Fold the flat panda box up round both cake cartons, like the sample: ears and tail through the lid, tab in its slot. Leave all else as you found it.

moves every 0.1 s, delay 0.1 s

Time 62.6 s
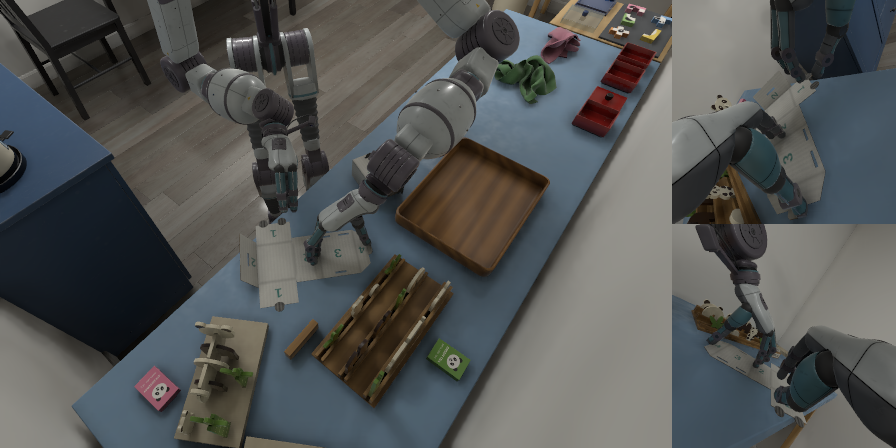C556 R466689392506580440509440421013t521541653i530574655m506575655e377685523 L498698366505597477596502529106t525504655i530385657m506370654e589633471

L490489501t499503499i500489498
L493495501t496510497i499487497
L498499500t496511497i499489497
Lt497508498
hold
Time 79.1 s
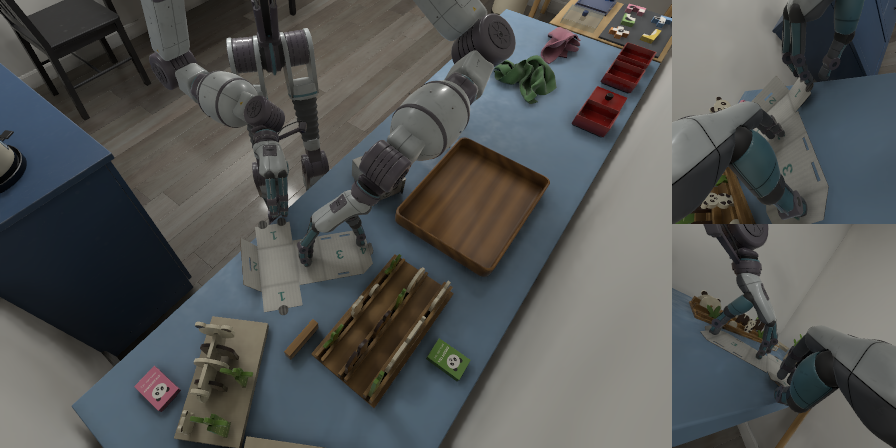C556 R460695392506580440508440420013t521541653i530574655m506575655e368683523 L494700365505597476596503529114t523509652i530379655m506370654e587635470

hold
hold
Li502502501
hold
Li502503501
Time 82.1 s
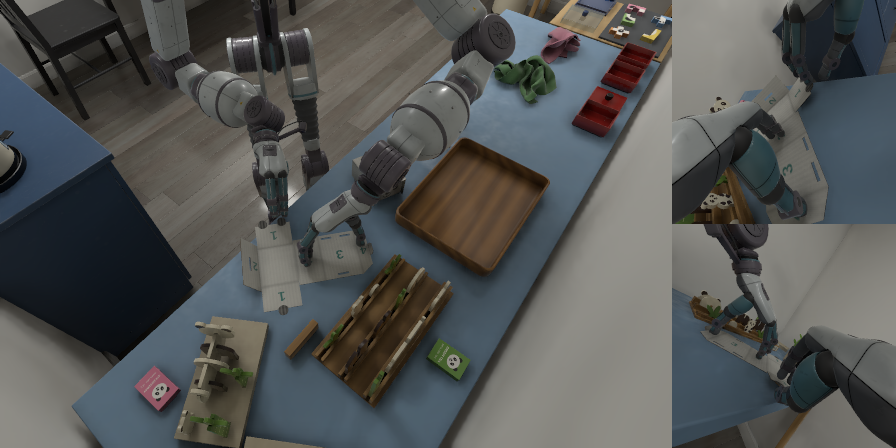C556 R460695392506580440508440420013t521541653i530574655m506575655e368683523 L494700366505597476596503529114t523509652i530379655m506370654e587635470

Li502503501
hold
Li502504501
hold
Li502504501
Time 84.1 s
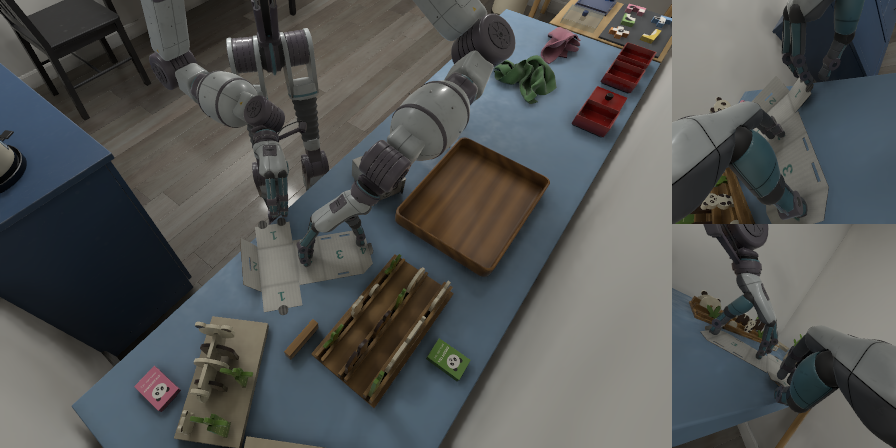C556 R460695392506580440508440420013t521541653i530574655m506575655e368683523 L494700365504597476596503529114t523510651i530380656m506370654e587635470

Li502506501
hold
Li502505501
hold
hold
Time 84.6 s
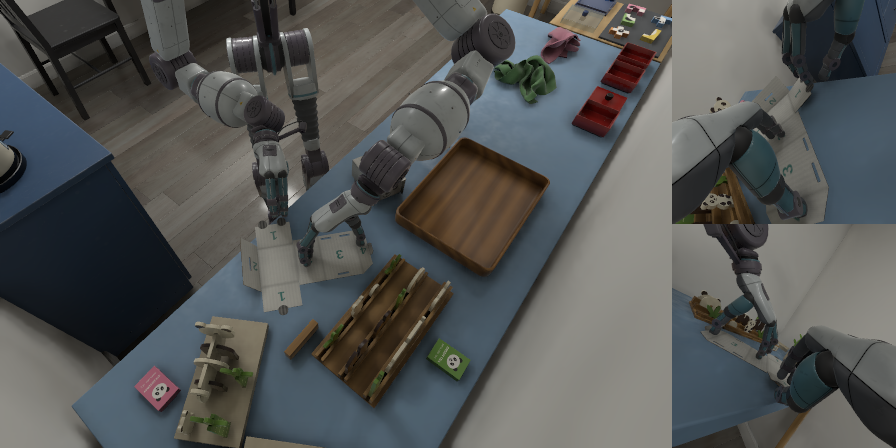C556 R460695392506580440508440420013t521541653i530574655m506575655e368683523 L494700365504597476596503529114t523510651i530380656m506370654e587635470

hold
hold
hold
hold
Li502505501
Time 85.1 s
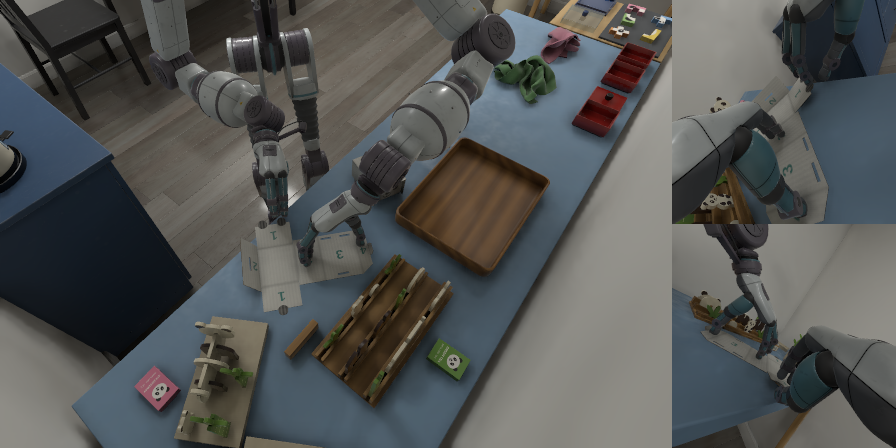C556 R460695392506580440508440420013t521541653i530574655m506575655e368683523 L494700365504597476596503529114t523510651i530380656m506370654e587635470

hold
hold
hold
hold
hold
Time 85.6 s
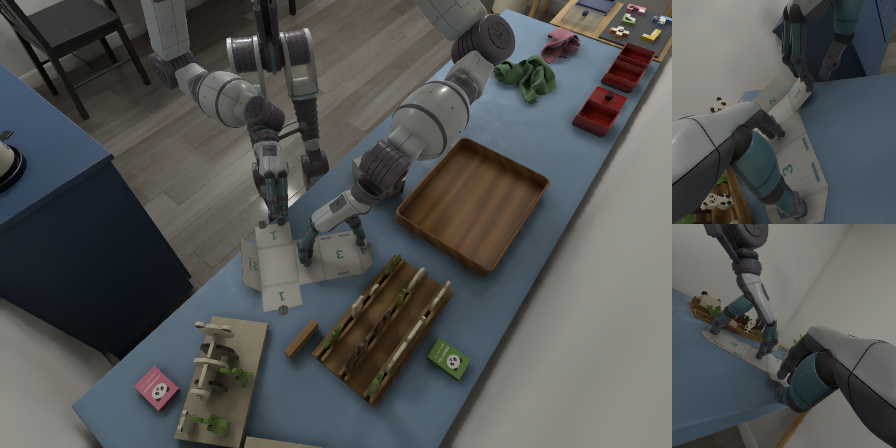C556 R460695392506580440508440420013t521541653i530574655m506575655e368683523 L494700365505597476596503529114t523510651i530380656m506370654e587635470

hold
Li502504501
hold
hold
Li502506501
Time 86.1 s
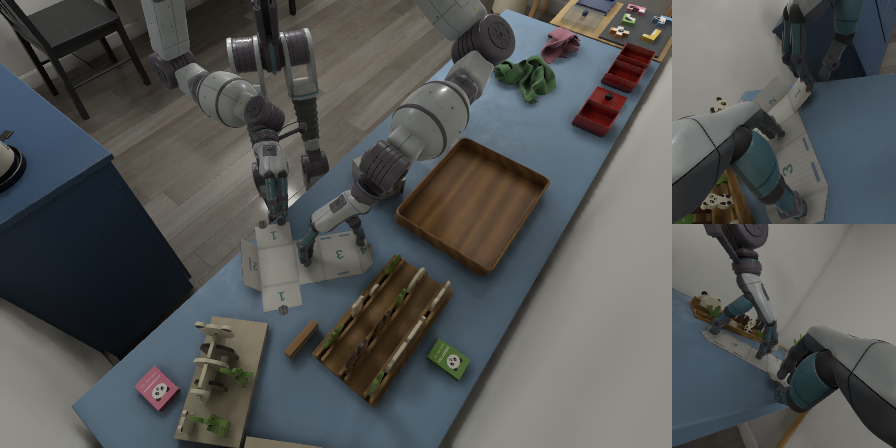C556 R460695392506580440508440420013t521541653i530574655m506575655e368683523 L494700366505597476596503529114t523510651i530380656m506370654e587635470

Li502505501
hold
Li502506502
R499502497500499500500 L501508502
R498505492500496500500 L501507502i502504501
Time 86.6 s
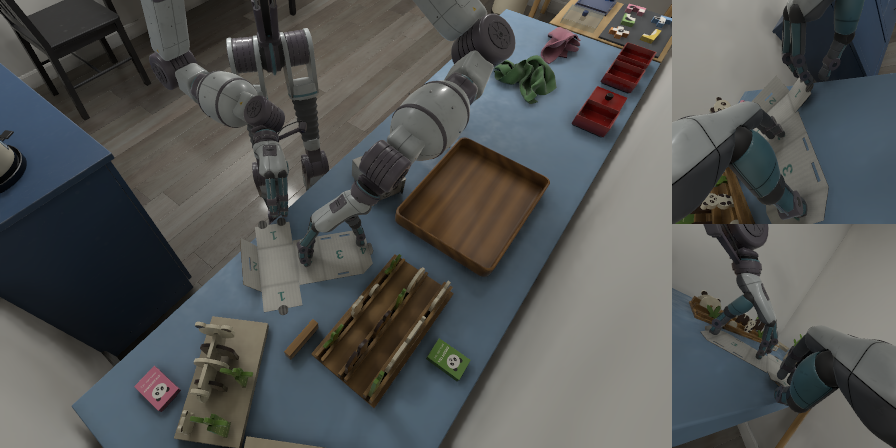C556 R460696392507580440509440421013t521541653i530574655m506575655e368682523 L494700366505597476596503529114t523509652i530380656m506370654e587635470

R498507487500495500500 Li502502500
R499505486 L500506501i502501500
R501500486 Li502500500
R503492487
R503486487 Li502499500
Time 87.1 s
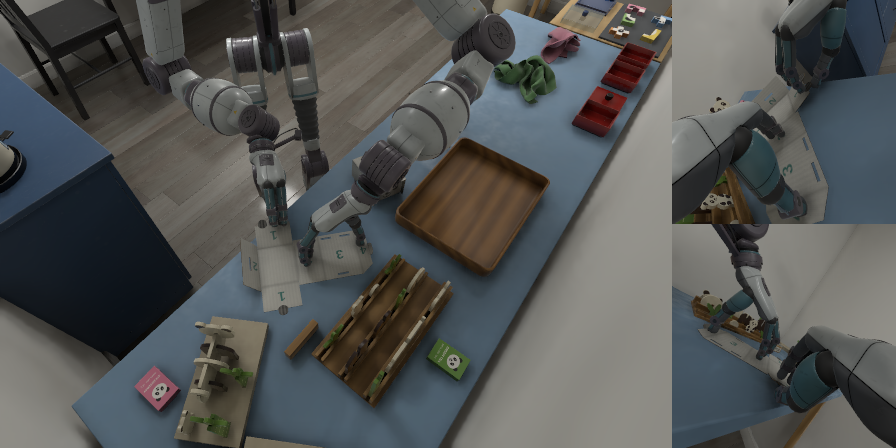C556 R460695384509580440512440421013t521541653i530574655m506575655e365683515 L494700366505597476596503529114t523509652i530379656m506370654e587635470

R502482486e500502478
R502482484e499502476 Li502499499
R502484481e502502477 Li502499499
R501488479e503501478
R498493477t500501501e501501478 Li502502501
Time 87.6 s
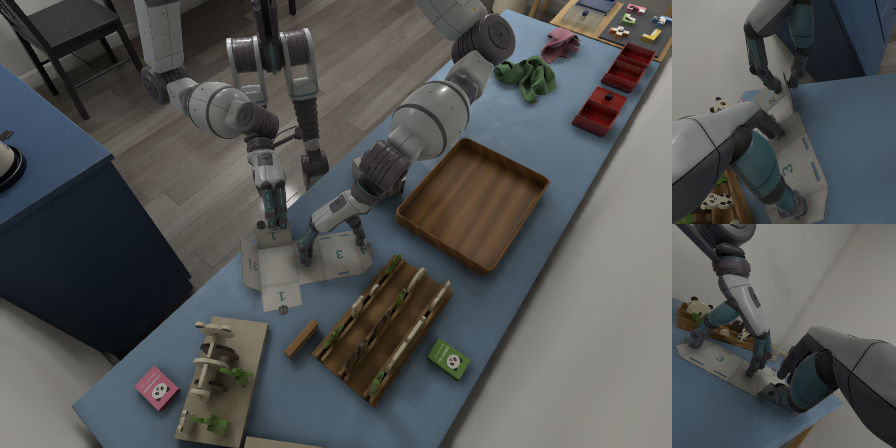C556 R461687376509580441512440421013t521541653i530574655m506575655e366684503 L494700366505597476596502529114t524508652i530378655m506370654e587635470

R496497475e500500478 Li501503501
R494501475e498499480 Li501504502
R495501475e499499481
R497504476e501499482 Li501501500
R498507478t500500499e502500484 Li501499499
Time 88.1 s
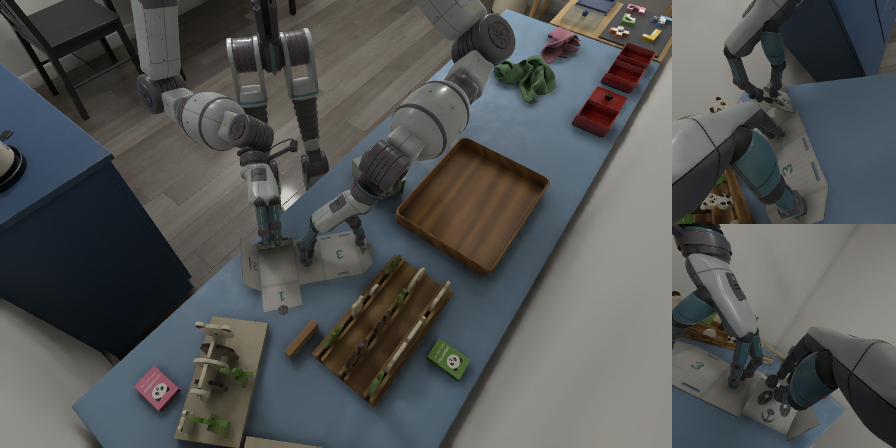C556 R458687363509580441512440421013t521541654i530574655m506575655e366684492 L494700366505597476596502529113t523509652i530380657m506370654e587635470

R499511481e503500489 L501506501i502496498
R500516486 Li502493498
R501515490 Li502491497
R501515495 Li501490497
R501513498 Li501489496
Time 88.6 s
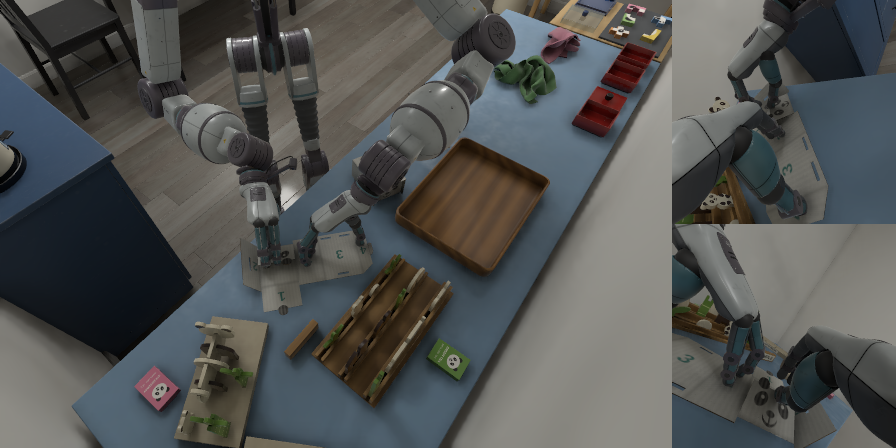C556 R458693356509580441512440421013t522542653i530574655m506575655e368684490 L494700366506597476596502529113t523508652i530378656m506370654e587635470

R501510499 Li501488496
R500505499 Li501490496
Li501491496
Li500493497
Rt499497501 Li500493497
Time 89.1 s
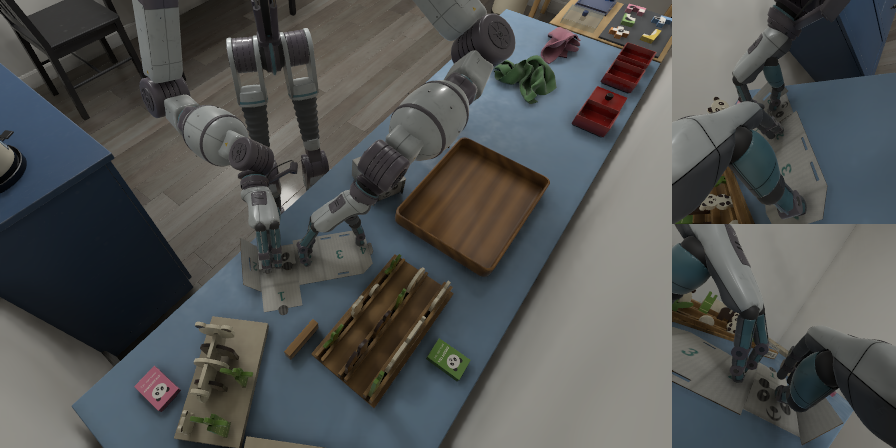C556 R458695356509580441512440421011t522543652i530574655m506575655e368685490 L494700366506597476596501529117t523508652i531371654m506370654e587635470

hold
R500503499500500501500t499496501
hold
Rt499495502
hold
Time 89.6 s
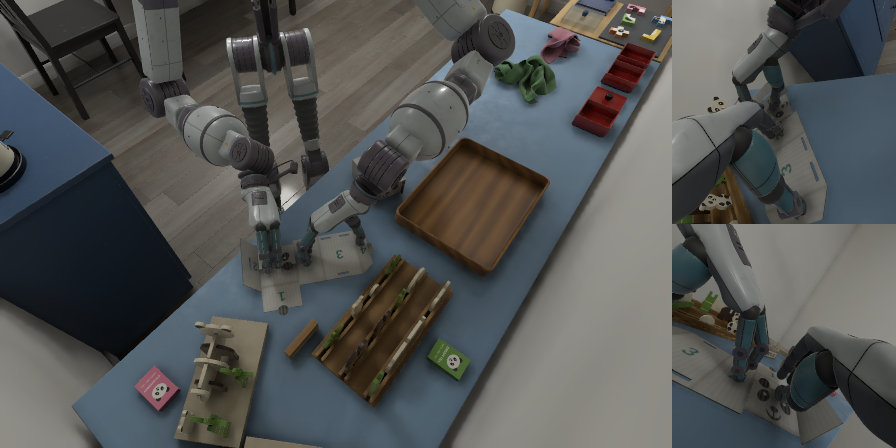C556 R458695356509580441512440421011t522544653i530574655m506575655e368685490 L494700366506597476596501529118t523508651i530370653m506370654e587635470

Rt499494502
R500503498t499493501
Li500495498
Rt499493501
Rt499493501
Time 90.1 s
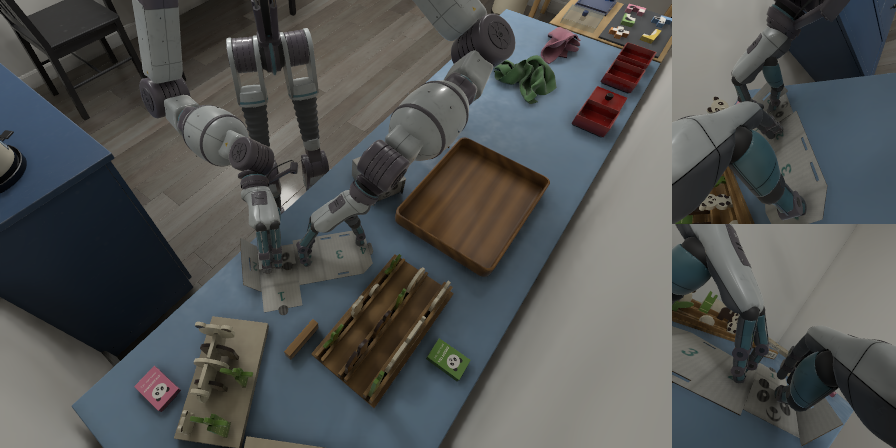C556 R458695356509580441512440421011t522543653i530574655m506575655e368684490 L494700366506597476596501529119t522508651i530369653m506370654e587635470

hold
Rt499492502 Li500497499
hold
Li500498499
Rt499492502 Li500503501
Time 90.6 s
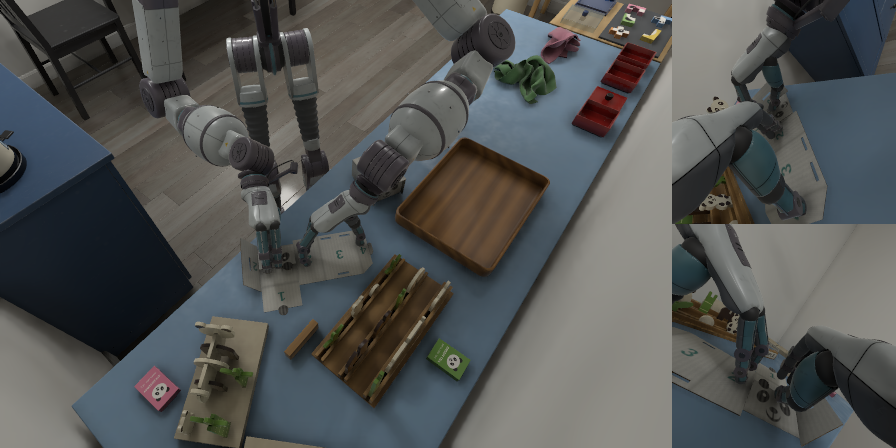C556 R458695356509580440512440421012t522542653i530574655m506575655e368685490 L494700366507597476596501529119t522508651i530366652m506370654e587635469

R500501500
R499493502t499491502 Li500503501
R499484505
R499478509 Li500502501
R499479513t500504499e491497502 Li500502501
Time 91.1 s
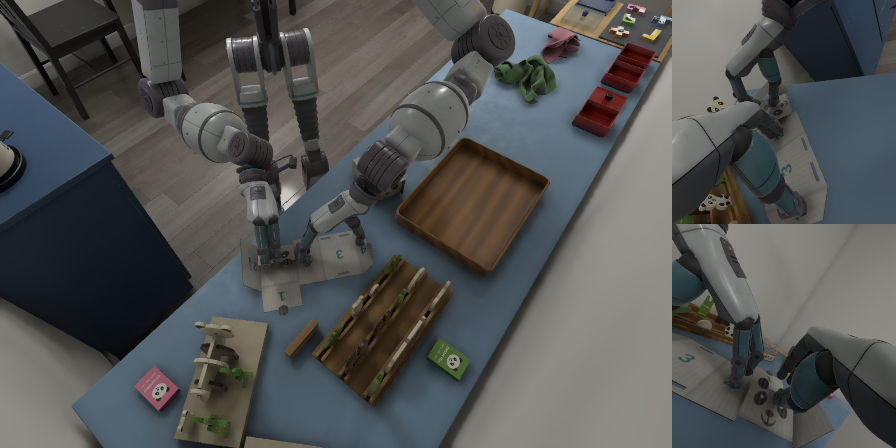C556 R458688359509580441512440421020t520534655i530574655m506575655e367684490 L494700366506597477596501529119t523509651i530369653m506370654e587635469

R498486517t501506498e491498506
R497494519t501506498
R497503521
R498507518
R500513510
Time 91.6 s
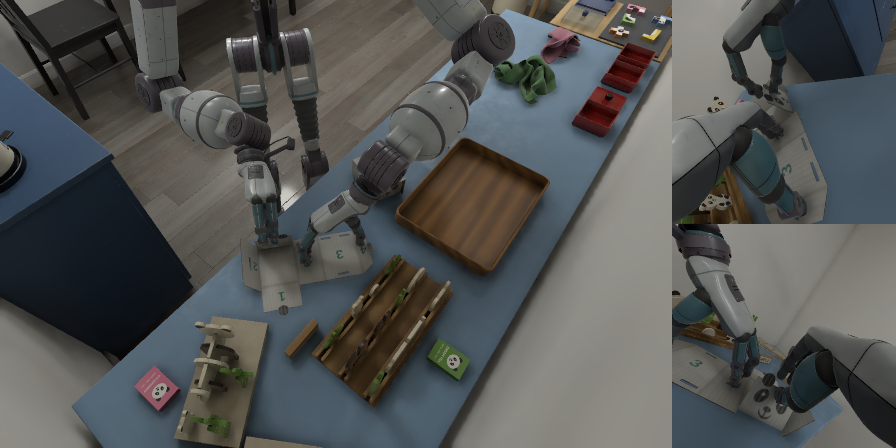C556 R457687369509580440512440421013t521541653i530574655m506575655e364684498 L494700366506597476596501529118t523509651i530370654m506370654e587635469

R500515503 Li500501500
R500513501
R500509502
hold
hold
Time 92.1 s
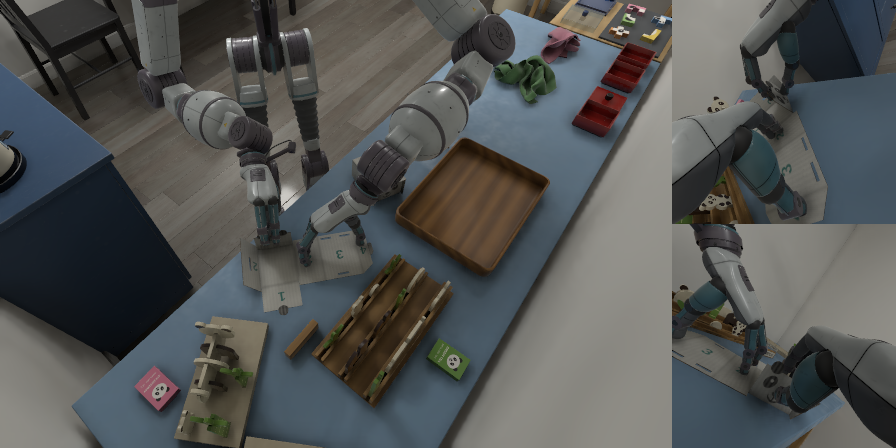C556 R457692370509580440513440421013t521541653i530574655m506575655e365684501 L494700366506597476596501529118t523509651i530371653m506370654e587635469

hold
hold
hold
Li500502500
Li500503501
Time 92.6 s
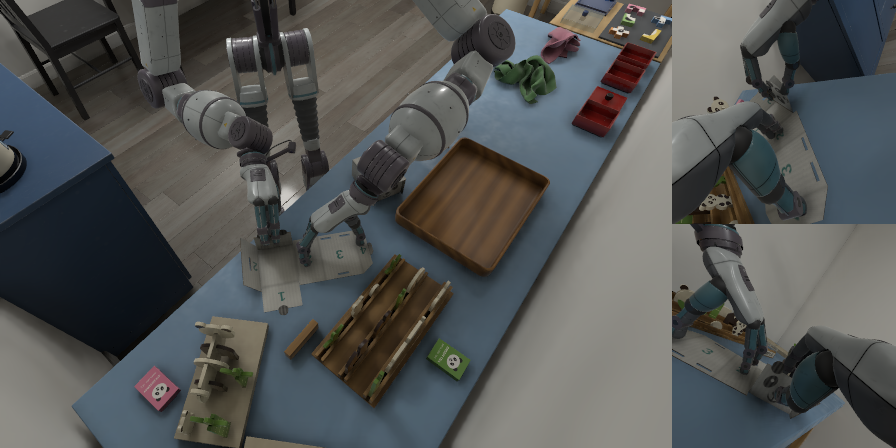C556 R457692370509580441512440421013t521541653i530574655m506575655e365684501 L494700366506597476596501529118t523509651i530371653m506370654e587635469

Li500505501
Li500507502
Li500507502
Li500507502
Li500507502
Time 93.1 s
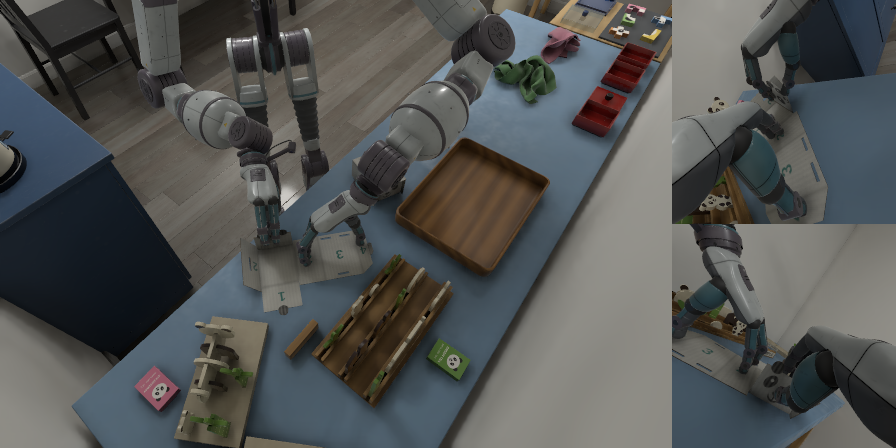C556 R457692370509580441513440421013t521541653i530574655m506575655e365684501 L494700366506597476596502529117t523509651i529375654m506370654e587635470

Li500508502
Li500509502
Li500509502
Lt503498501i500509502
hold
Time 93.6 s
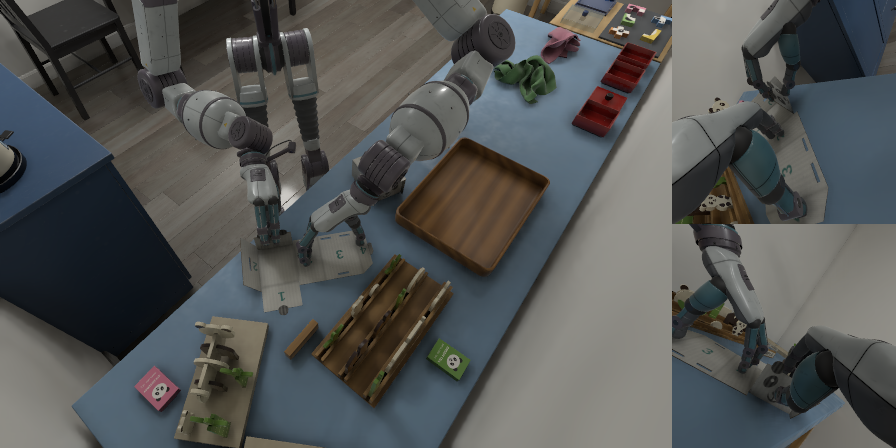C556 R457692370509580441513440421013t521541653i530574655m506575655e365684501 L494700366505597476596502529116t523510651i529378655m506370654e587635470

Li501509502
hold
hold
Li501507501
hold
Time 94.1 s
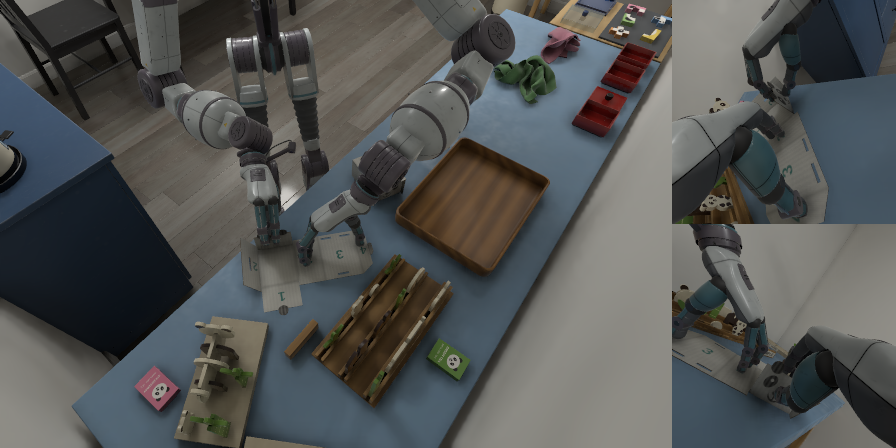C556 R457692370509580441513440421013t521541653i530574655m506575655e365684501 L494700366504597476596503529115t523510652i529379656m506370654e587635470

hold
Li501508502
Li501509502
Li501508502
Li501506501
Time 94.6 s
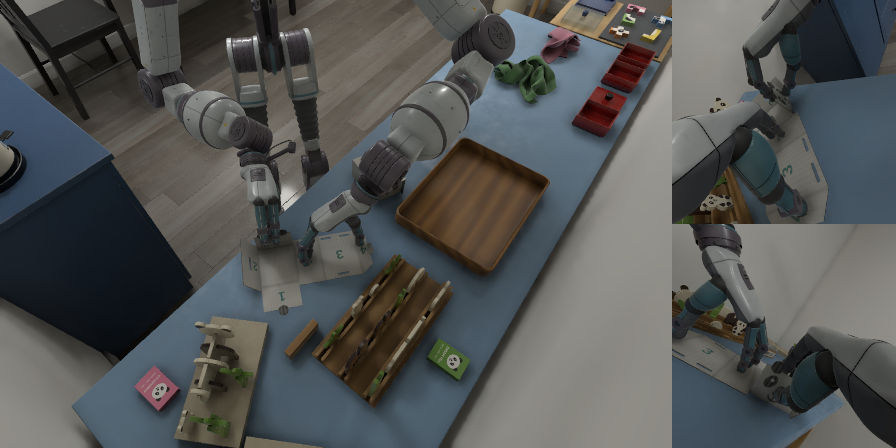C556 R457692370509580441513440421013t521541653i530574655m506575655e365684501 L494700366504597476596503529114t523509652i529380656m506370654e587635470

Li501505501
hold
hold
Li501505501
Li501504501
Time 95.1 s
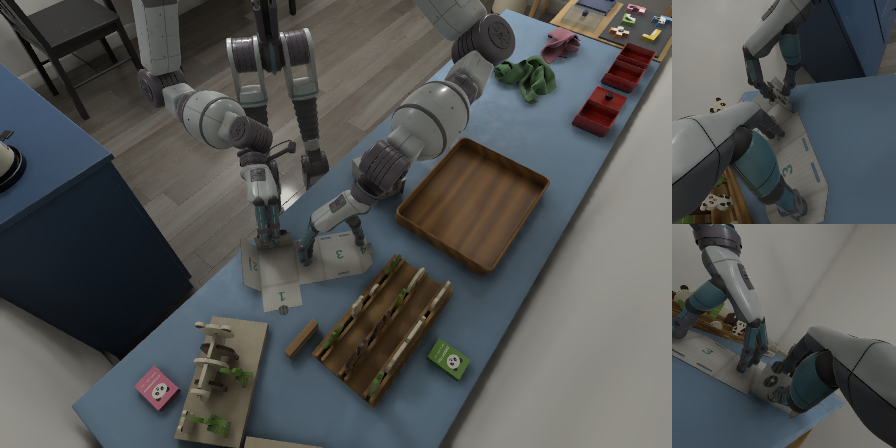C556 R457692370509580441513440421013t521541653i530574655m506575655e365684501 L494700366505597476596503529114t523509652i529380656m506370654e587635470

hold
hold
Li501503500
hold
R500501500 Li501503501
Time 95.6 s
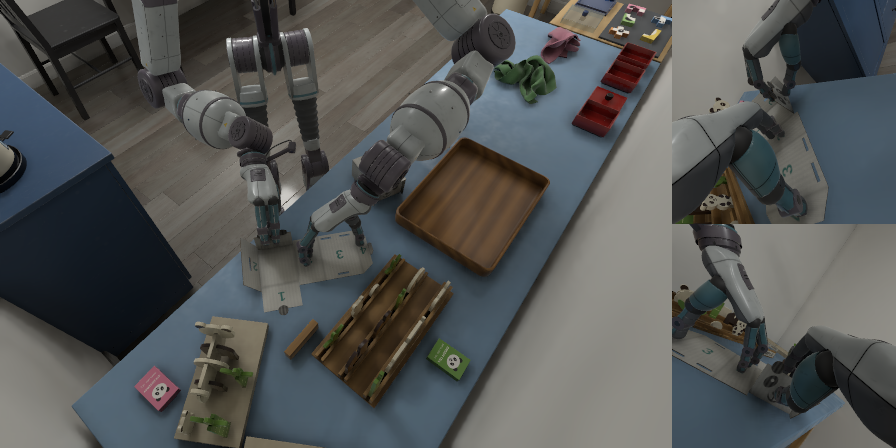C556 R457692370509580441513440421013t521541653i530574655m506575655e365684501 L494700366505597476596503529114t523509652i530379655m506370654e587635470

R500501501 Li501503501
Li501504501
R500500500
hold
hold
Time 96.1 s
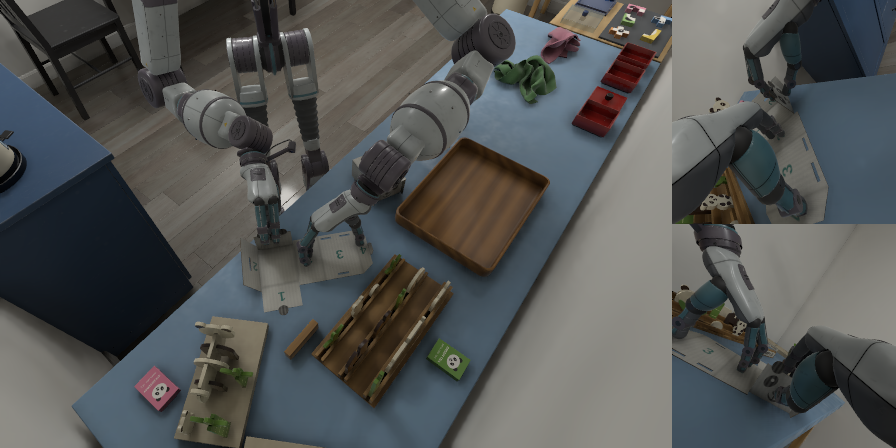C556 R456692370509580441512440421013t521541653i530574655m506575655e364684502 L494700366505597476596503529114t523509652i530379656m506370654e587635470

hold
Li501504501
hold
hold
hold
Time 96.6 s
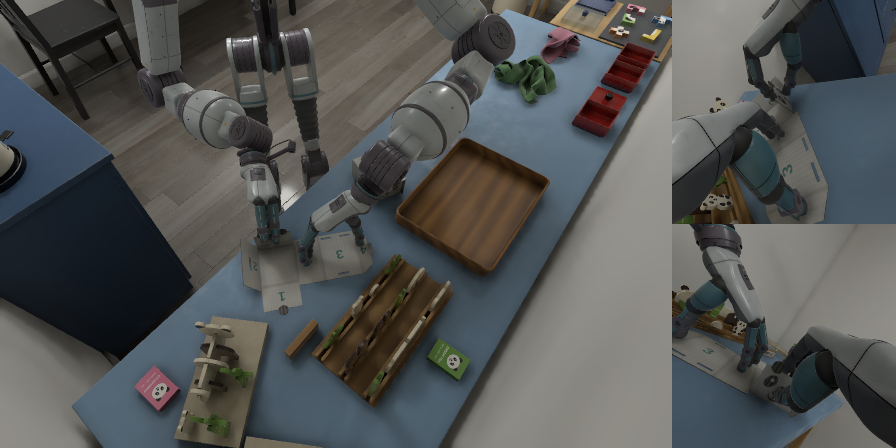C556 R456692370509580441513440421013t521541653i530574655m506575655e364684502 L494700366505597476596503529114t523509652i530379656m506370654e587635470

hold
Li501503501
hold
Li501502500
hold
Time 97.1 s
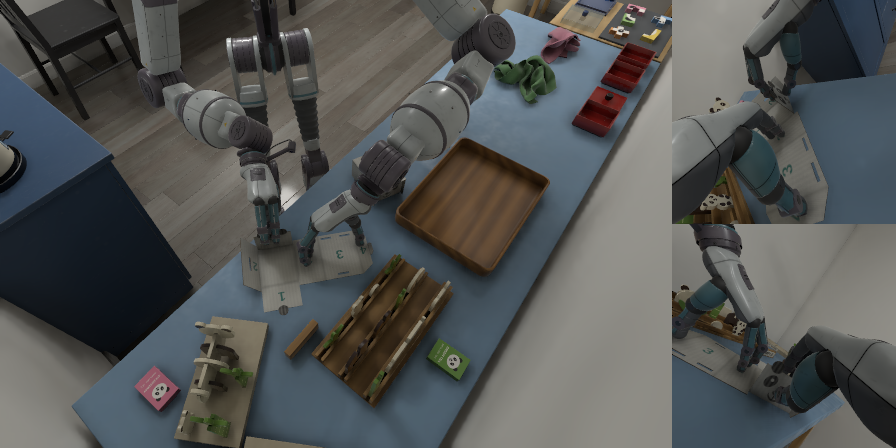C556 R456692370509580441513440421013t521541653i530574655m506575655e364684502 L494700366505597476596502529114t523509652i530379656m506370654e587635470

Li501501500
hold
hold
Li501502501
Li501503501
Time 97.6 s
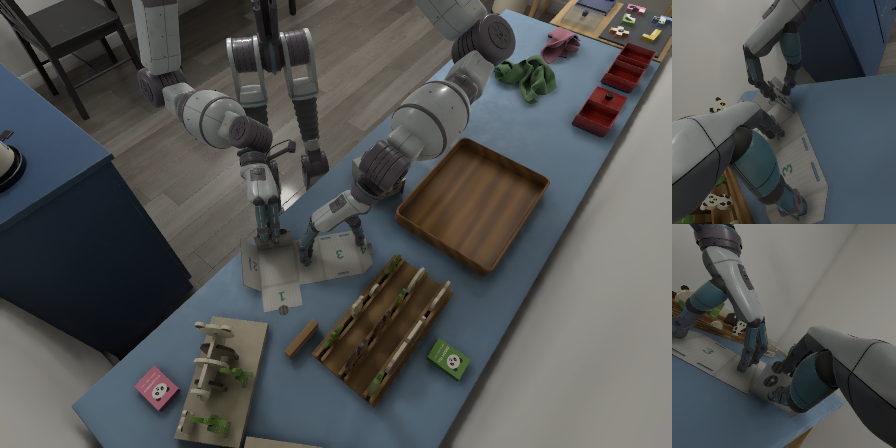C556 R457692370509580441513440421013t521541653i530574655m506575655e364684502 L494700366505597476596502529113t523508652i530379656m506370654e587635470

hold
Li501502500
hold
hold
hold
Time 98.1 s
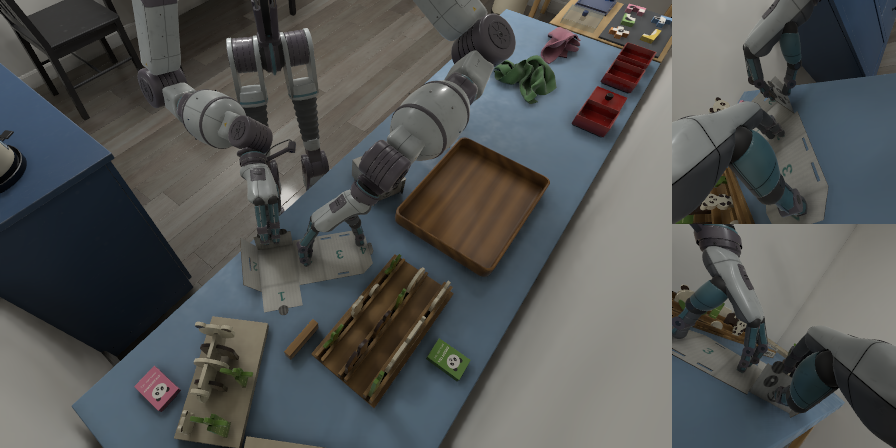C556 R456692370509580441513440421013t521541653i530574655m506575655e364684502 L494700366505597476596502529114t523508652i530379655m506370654e587635470

hold
hold
Li501503501
hold
Li501504501
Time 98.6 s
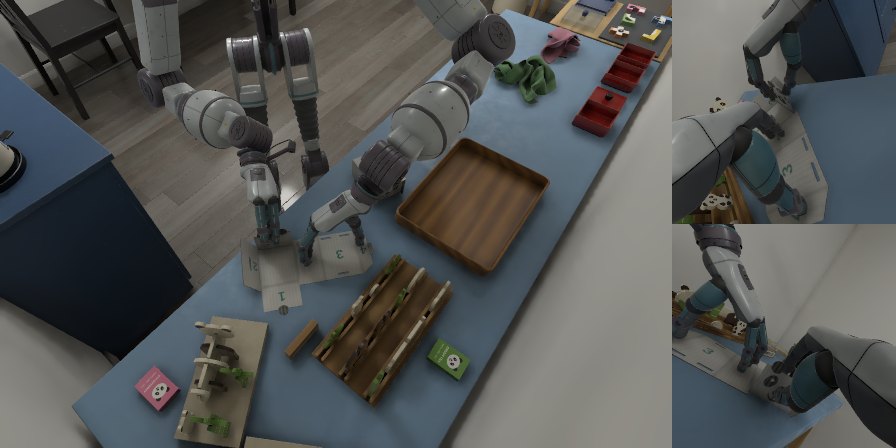C556 R456692370509580441513440421013t521541653i530574655m506575655e364684502 L494700366505597476596502529114t523508652i530379656m506370654e587635470

Li501505501
hold
hold
Li501504501
hold
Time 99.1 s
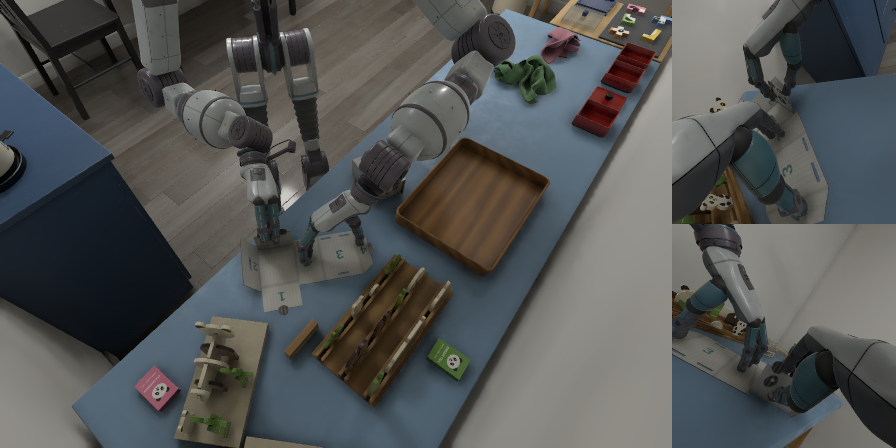C556 R456692370509580441513440421013t521541653i530574655m506575655e364684502 L494700366505597476596503529114t523509652i530379656m506370654e587635470

hold
hold
hold
hold
hold
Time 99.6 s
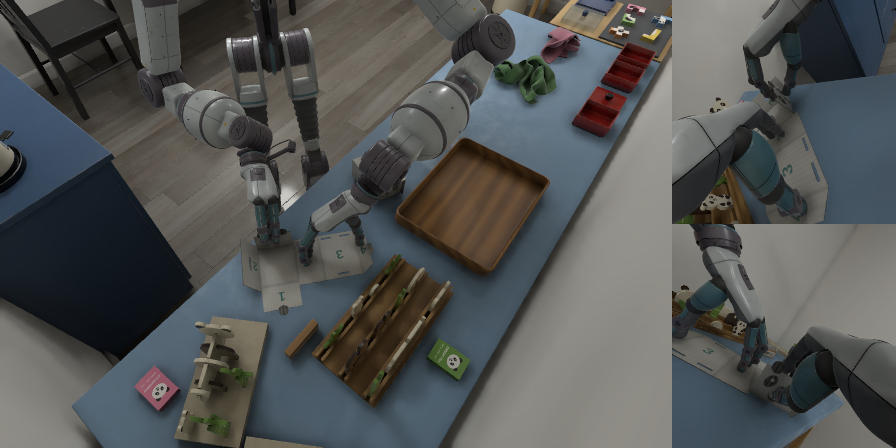C556 R456692370509580441513440421013t521541653i530574655m506575655e364684502 L494700366505597476596503529114t523509652i530379656m506370654e587635470

hold
hold
hold
hold
hold
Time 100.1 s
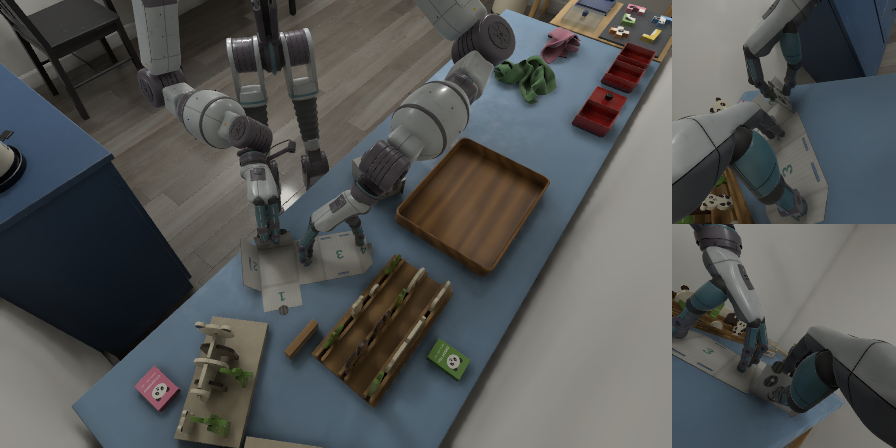C556 R456692370509580441513440421013t521541653i530574655m506575655e364684502 L494700366505597476596503529114t523509652i530379656m506370654e587635470

hold
Li501503501
hold
Li501502500
hold
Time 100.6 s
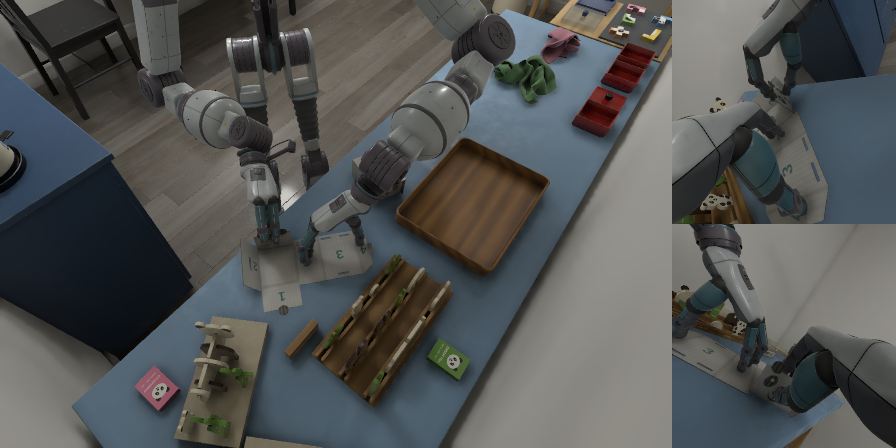C556 R456692370509580441513440421013t521541653i530574655m506575655e364684502 L494700366505597476596502529114t523509652i530379656m506370654e587635470

Li501501500
Li501504501
R500499499 Li501505502
R500495497
R501489495 L501505501i501502500
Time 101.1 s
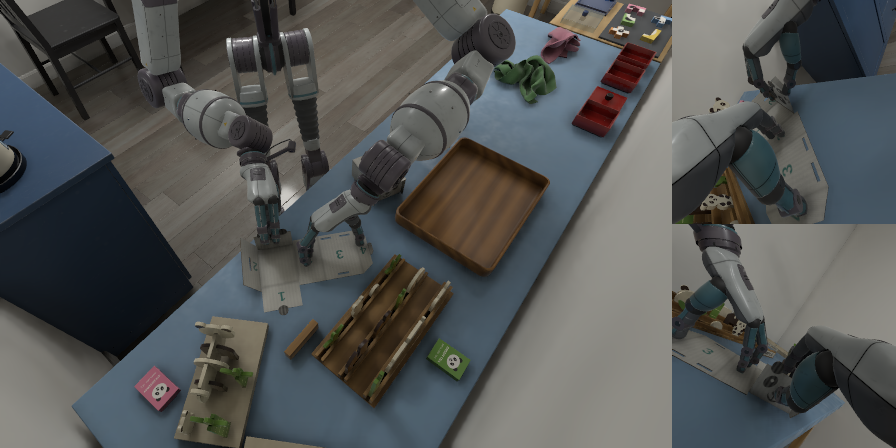C556 R456690370509580441513440421013t521541653i530574655m506575655e364684501 L494700366505597476596502529113t523508652i530380656m506370654e587635470

R501480496e497499486 Li501500499
R502474495502500500500 Li502498499
R504477490507500500500 Li501500500
R507484482511501501500 Li501503501
R509489476514501502500 L500504501i501503501
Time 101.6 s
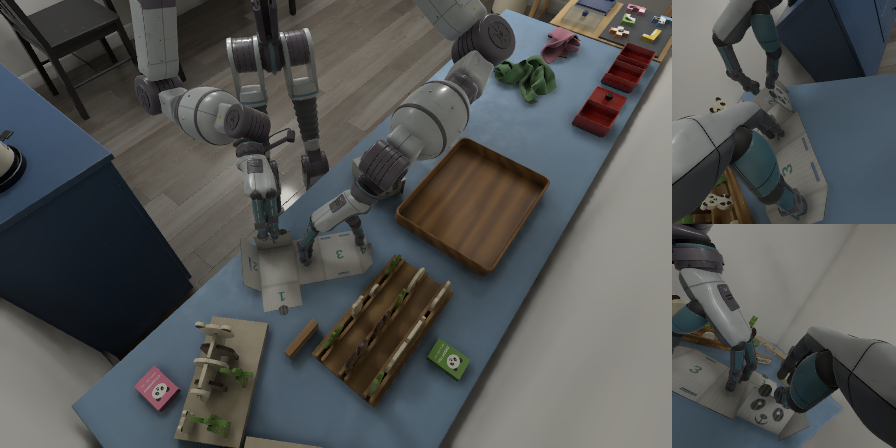C556 R459679364508586450512449415013t521541653i530574655m506575655e367684488 L494700366505597476596502529113t524508652i530379656m506370654e587635470

R511492474517501502500 L500504501500501500500
R511493473518501501500e527495448 L499504501i501502500
R511494473517501501500e527492450 L498504501501502500500i501501500
R510498474516501502500 L497505501501503500500i501500500
R510503473516500502500 L497505501500503499500
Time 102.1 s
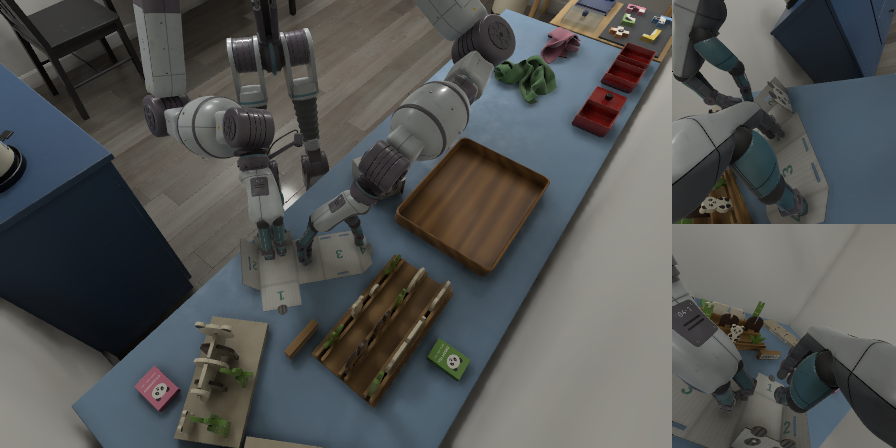C556 R464678351505598479511479403013t521541653i530574655m506575655e381681461 L493700366504597476597502526114t525509652i529380656m506370654e587635469

R512510469517500501500
R514516465518500500500e519480451 L498505501i502500500
R514521463518500501500e512475449 L499506501501501500500
R511523464516500501500e509473452 L499507501i502501500
R509521472513499500500e506477462
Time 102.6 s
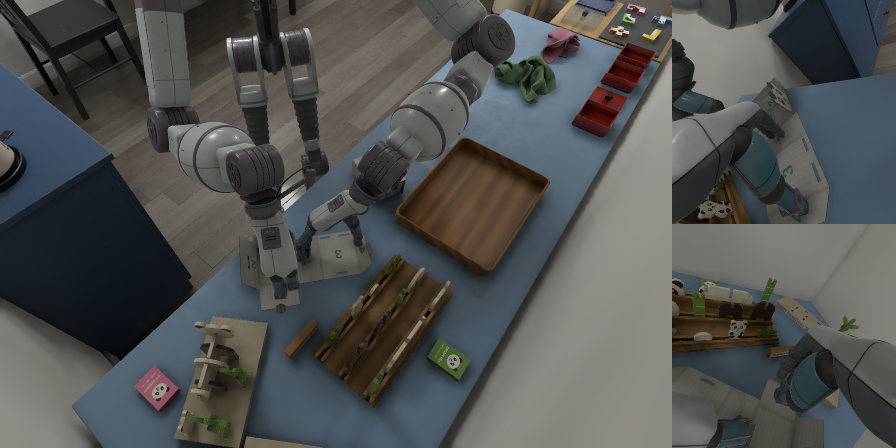C556 R471687334504599512512511401013t521541653i530574655m506575655e391670436 L493700366504597476597502525114t525509652i529380655m506370654e586635469

R506516480509500500500e506484475 L500508501
R503508490505500499500 Li502502501
R501502496501500499500
Li502503501
hold
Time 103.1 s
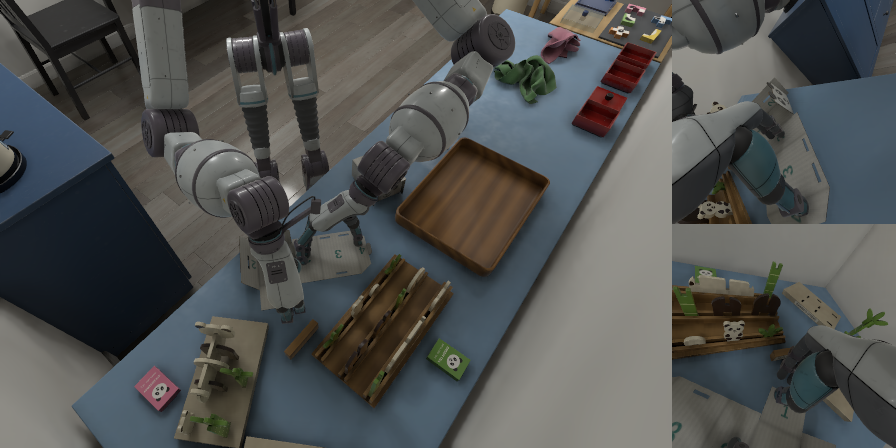C556 R472690331504598519513518402013t521541653i530574655m506575655e393665429 L493700366504597476597502525114t525509652i529380656m506370654e586635469

hold
Li503502501
R500501499
R500502499 Li503503501
Li503501500
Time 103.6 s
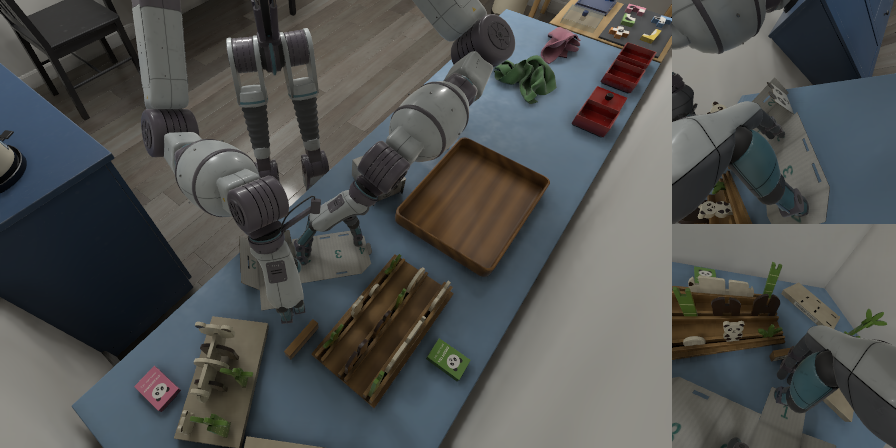C556 R472690331505598518513517402013t521541653i530574655m506575655e393665429 L493700366504597476597503525113t525509652i529381656m506370654e586635469

Li503500500
hold
hold
Li503500500
Li503499500
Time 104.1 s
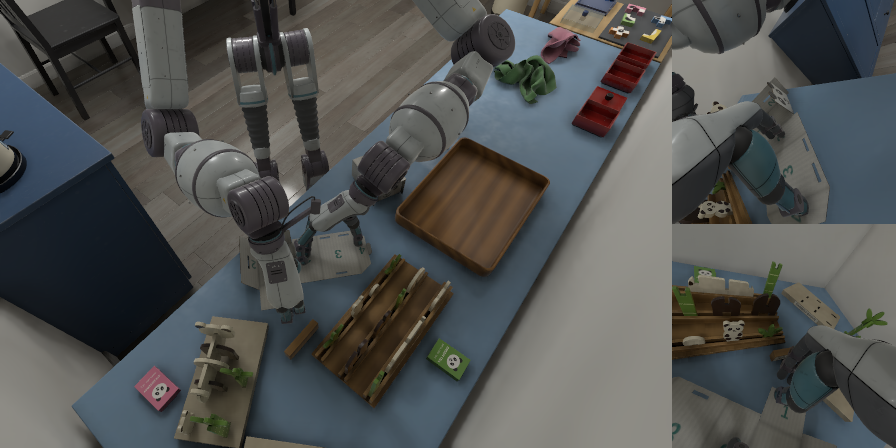C556 R472691331505598518513517402013t521541653i530574655m506575655e393665429 L493700366504597476597503525113t525509652i530380656m506370654e586635469

Lt500499500
hold
L499509501i503498499
hold
hold
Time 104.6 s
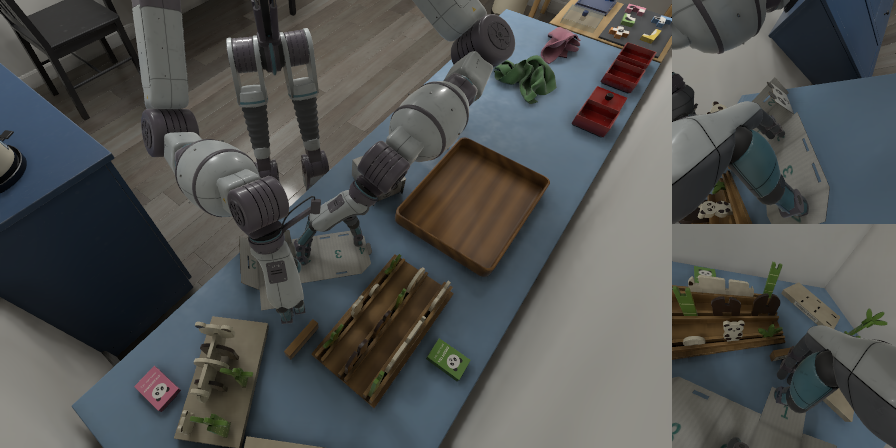C556 R472690331505598518513517402013t521541653i530574655m506575655e393665429 L493700366504597476597502525114t525509652i530379655m506370654e586635469

Li502501501
Li502502501
Li502502501
Li502499500
hold
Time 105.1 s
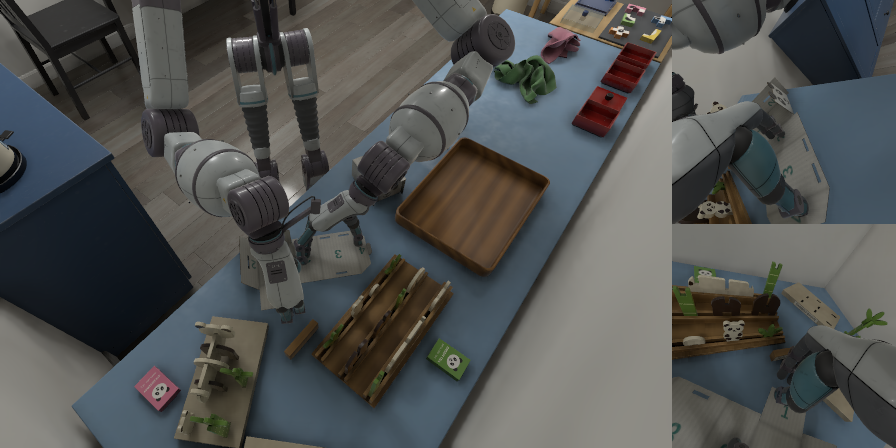C556 R472691331505598518513517402013t521541653i530574655m506575655e393665429 L493700366504597476597503525114t525509652i530380656m506370654e586635469

Li502498499
Li502498499
hold
Li502501501
Li502502501
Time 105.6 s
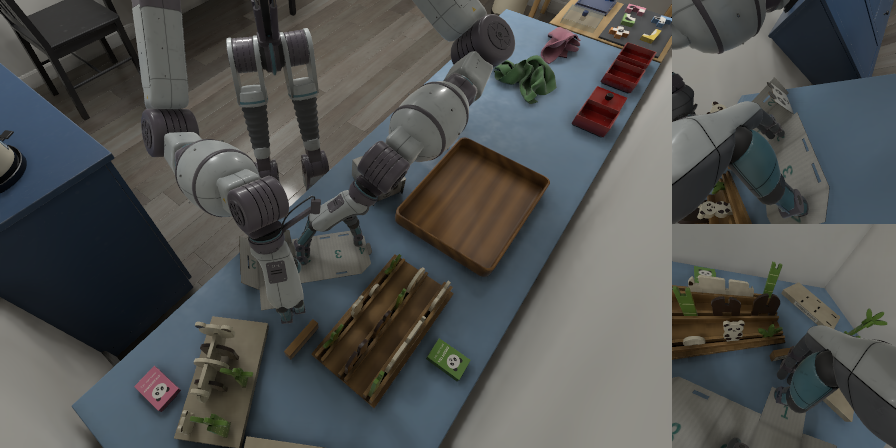C556 R472690331505598518513517402013t521541653i530574655m506575655e393665429 L493700366504597476597502525114t525509652i530379656m506370654e586635469

hold
Li502499499
hold
Li502498499
Li502499500
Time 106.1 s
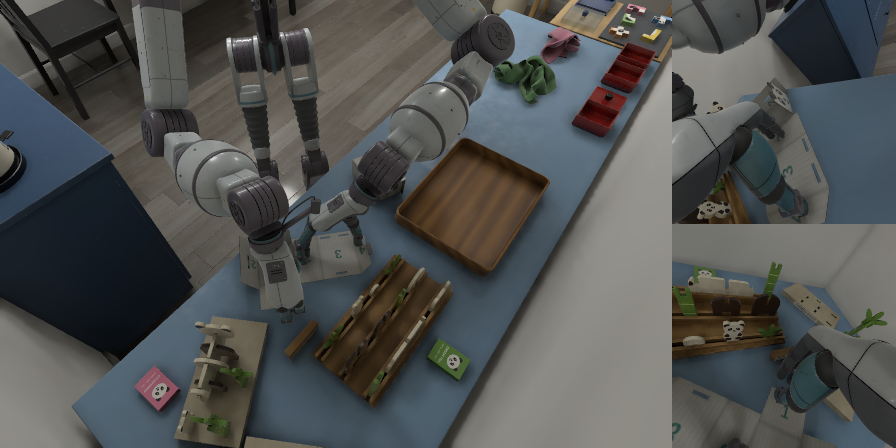C556 R472690331505598518513517402013t521541653i530574655m506575655e393665429 L492700366504597476597502525115t525509652i530379655m506370654e586635469

Li502500501
Li502502501
hold
hold
Lt500498500i502502500
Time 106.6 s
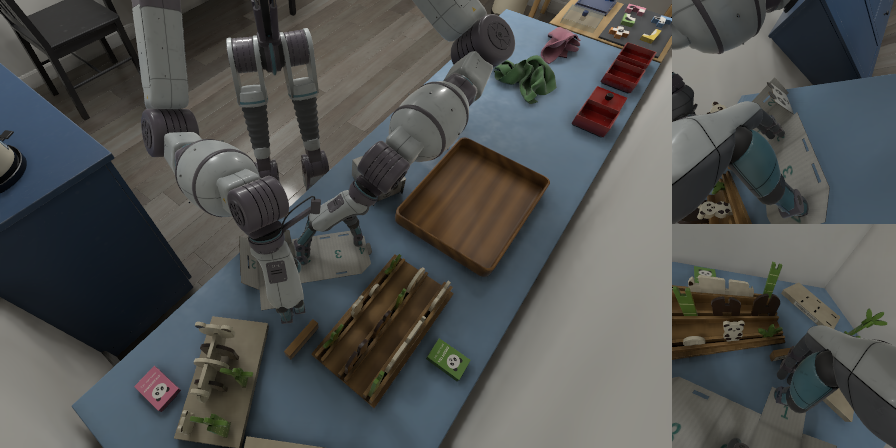C556 R472690331505598518513517402013t521541653i530574655m506575655e393665429 L492700366504597476597503525114t525510652i530379656m506370654e586635469

Li502502501
Li502503501
hold
Li501505501
hold
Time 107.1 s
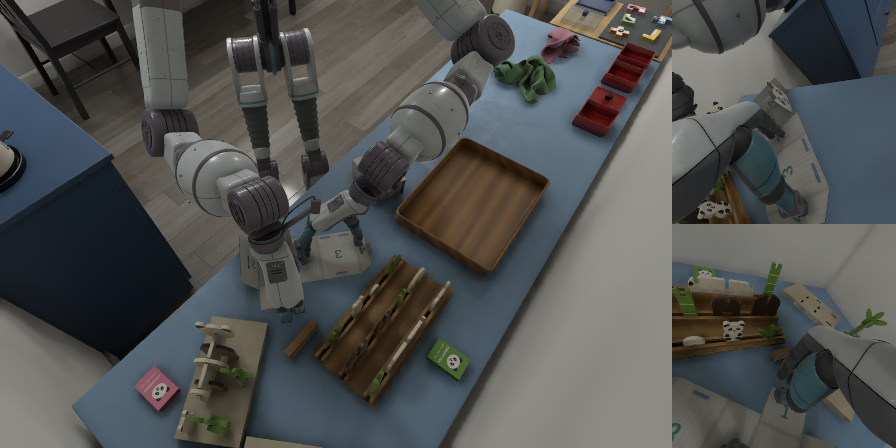C556 R472690331505598518513517402013t521541653i530574655m506575655e393665429 L492700366504597476597503525114t524510652i530380656m506370654e586635469

hold
hold
hold
hold
Lt500498500
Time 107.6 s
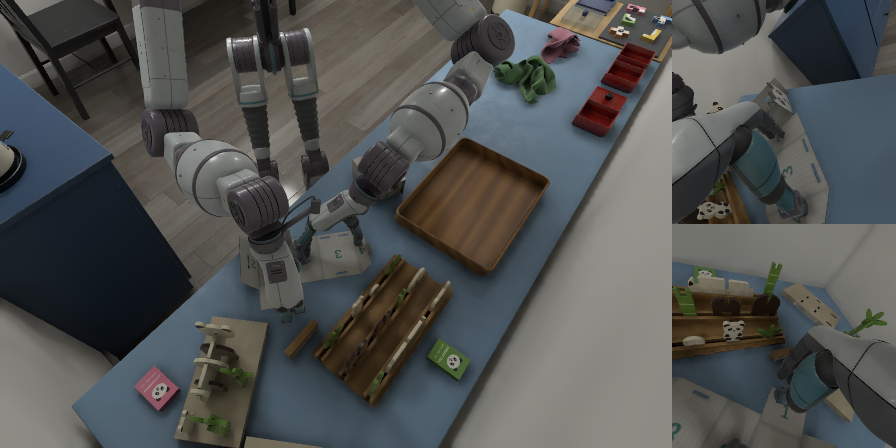C556 R472690331505598518513517402013t521541653i530574655m506575655e393665429 L492700366504597476597503525114t524510652i529380656m506370654e586635469

Li502504501
hold
Lt499498501
hold
hold
